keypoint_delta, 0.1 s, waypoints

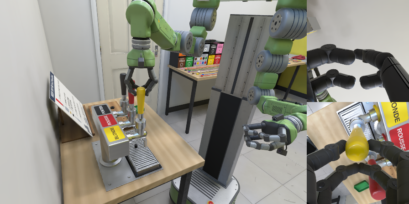R -36 245 579, 0 100 1, -100 0 -9, 24, tips 18 -21 146, 18 20 145, -18 6 141, -18 -4 140. L 297 320 394, -91 16 -39, 32 -35 -88, 0, tips 0 0 147, 18 -11 108, -18 -11 108, -18 11 108. Base. Camera 605, 2 45 89, 100 -4 0

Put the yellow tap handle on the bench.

R491499497482499511521500486t500531485i500459476m500475485r500525485 L500500500499501500500500500i500499501m500499500r500499501 B500499500
